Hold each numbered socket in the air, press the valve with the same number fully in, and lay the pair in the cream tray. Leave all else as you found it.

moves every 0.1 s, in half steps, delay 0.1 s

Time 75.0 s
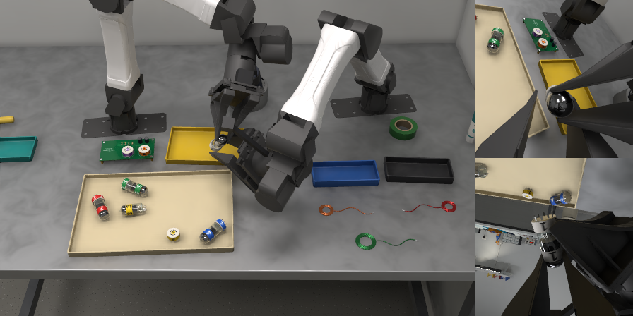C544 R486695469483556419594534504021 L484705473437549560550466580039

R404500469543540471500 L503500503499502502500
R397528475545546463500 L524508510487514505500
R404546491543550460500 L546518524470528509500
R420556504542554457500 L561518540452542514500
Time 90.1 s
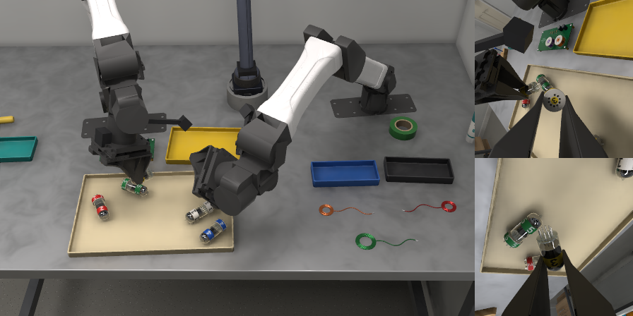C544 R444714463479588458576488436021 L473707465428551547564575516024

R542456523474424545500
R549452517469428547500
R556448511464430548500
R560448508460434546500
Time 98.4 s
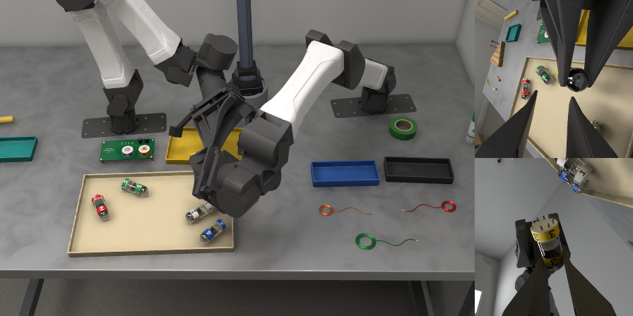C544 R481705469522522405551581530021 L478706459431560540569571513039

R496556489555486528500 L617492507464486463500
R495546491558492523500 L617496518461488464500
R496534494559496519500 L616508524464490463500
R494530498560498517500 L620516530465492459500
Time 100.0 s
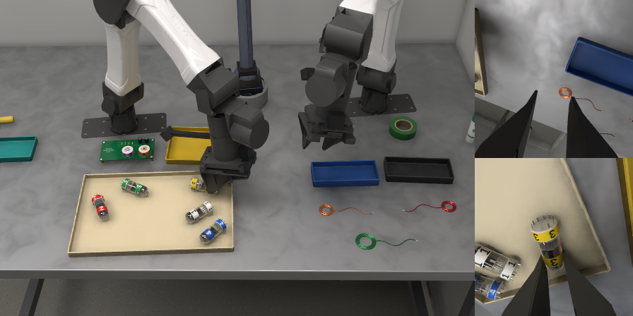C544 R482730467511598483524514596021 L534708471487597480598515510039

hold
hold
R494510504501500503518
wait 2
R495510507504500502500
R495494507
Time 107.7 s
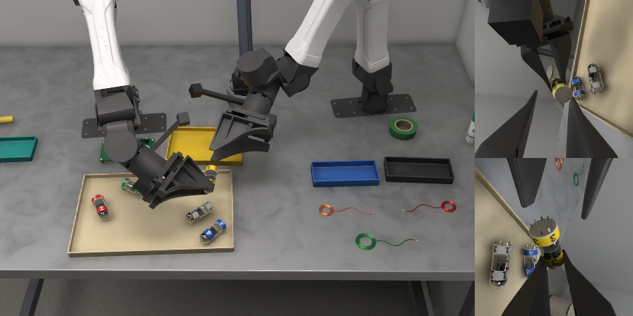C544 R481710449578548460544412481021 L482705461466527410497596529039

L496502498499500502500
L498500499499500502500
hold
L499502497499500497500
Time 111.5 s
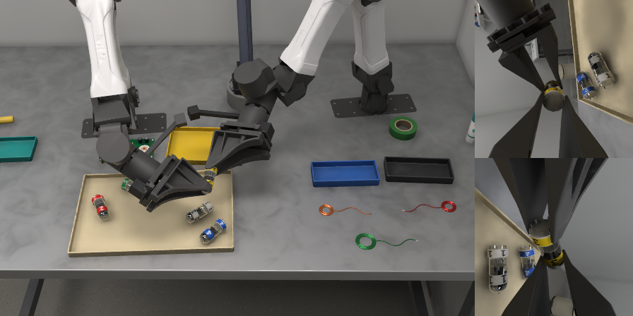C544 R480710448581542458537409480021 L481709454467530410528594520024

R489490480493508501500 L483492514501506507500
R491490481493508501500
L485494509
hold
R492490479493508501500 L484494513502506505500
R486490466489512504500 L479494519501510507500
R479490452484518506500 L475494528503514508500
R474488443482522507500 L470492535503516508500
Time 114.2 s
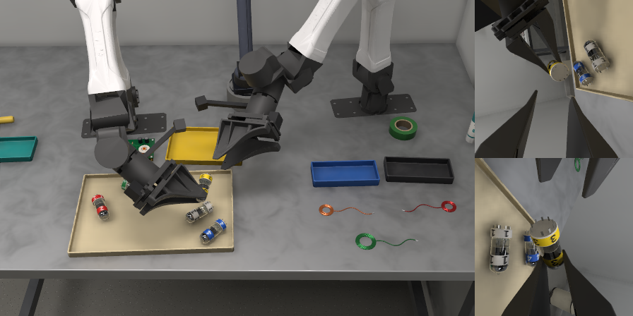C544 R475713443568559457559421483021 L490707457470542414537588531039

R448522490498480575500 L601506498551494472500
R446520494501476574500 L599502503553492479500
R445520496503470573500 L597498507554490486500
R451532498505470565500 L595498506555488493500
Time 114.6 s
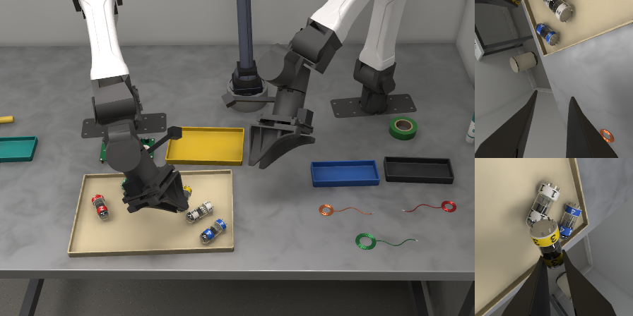C544 R464718442535586463592460495021 L510709457484574434551563559039

R460544498507472555500 L595498508555486498500
R478552499505482535500 L589496510551486503500
R494550499503492514500 L577498514546486505500
R502538501 L558498512537490505500
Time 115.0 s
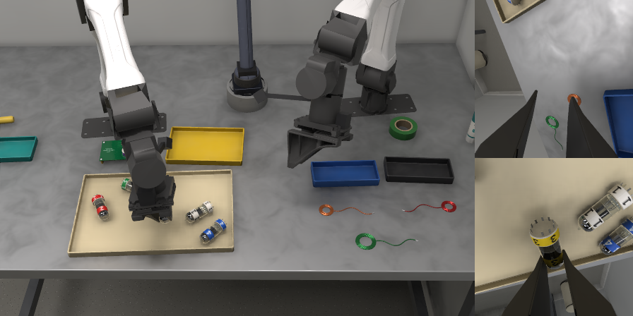C544 R458727442511595469599491510021 L528709459490593464545537581039

R501526503 L538496508525492507500
L521496502
hold
L501498498502500501500
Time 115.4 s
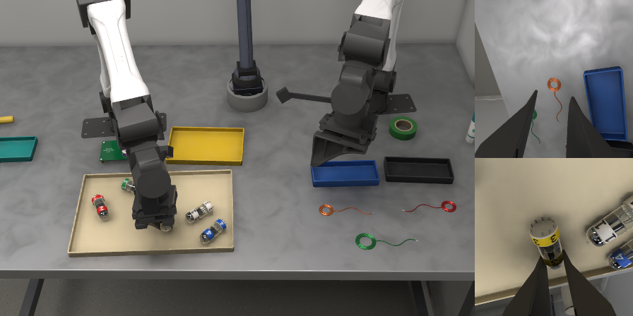C544 R458730441511594469599491510021 L535709461489597477540525588039

hold
hold
R501508503502498501518
hold
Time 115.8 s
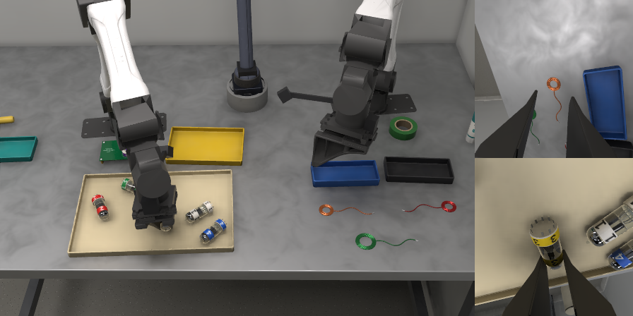C544 R458730441511594469599491510022 L535708461489597478540525588039

hold
hold
R499502502
R499478502
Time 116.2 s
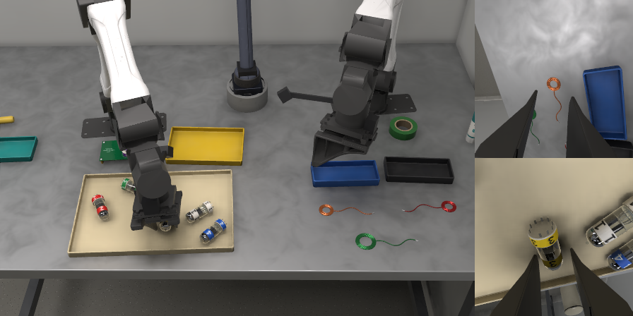C544 R458730441512595469599491510039 L535708461489597478540525588039

R492448503
R461432500498500506500
R426434501494500508500
R397448501493500510500
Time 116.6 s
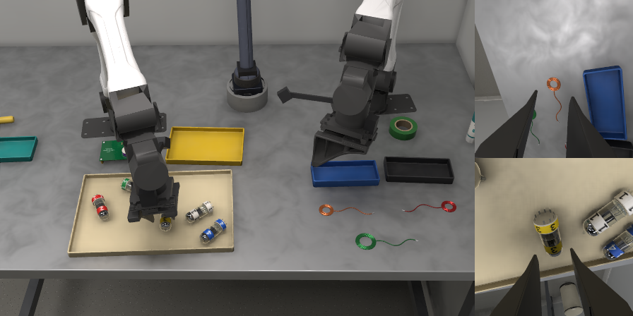C544 R453721442509595470599494510039 L535708461489597478540525588039

R389458504494500513500
R388464506496500514500
R391466510499498513500
R398468510499498513500
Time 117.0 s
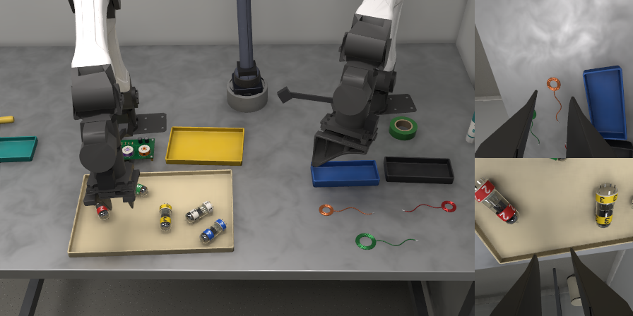C544 R431714443501594467599502510039 L535708461489597478540525588039

R411470509499500513500
R431474509
R452480505499500506500
R472486503
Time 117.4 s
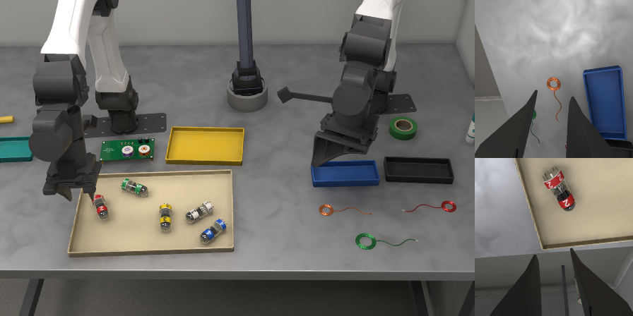C544 R415709444495594467599509511039 L535708461489597478540525588039

hold
hold
hold
hold
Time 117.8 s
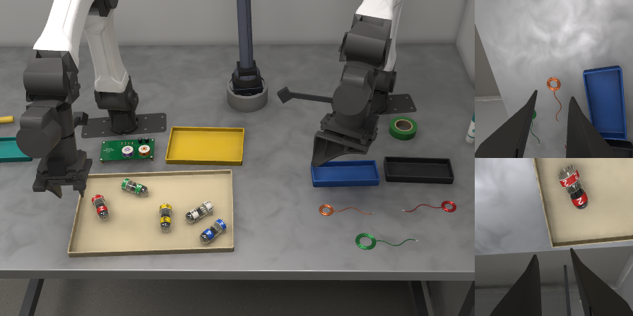C544 R413708445494594468599510511039 L535708461489597478540525588039

hold
hold
hold
hold
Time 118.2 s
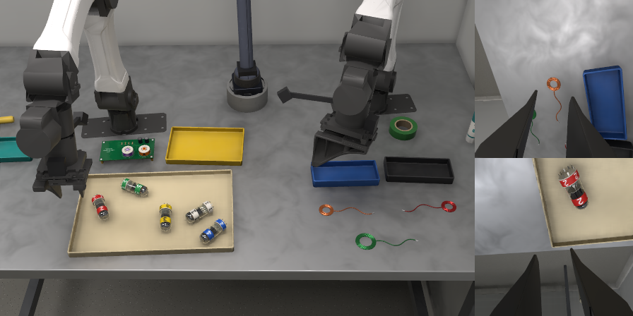C544 R413708445494594468599511511039 L535708461489597478540525588039

hold
hold
hold
hold
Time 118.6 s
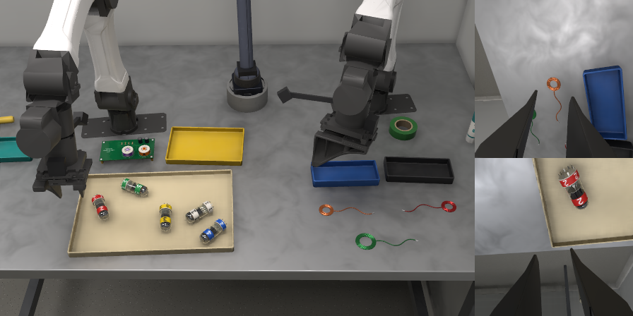C544 R413708445494594468599511511039 L535708461489597478540525588039

done
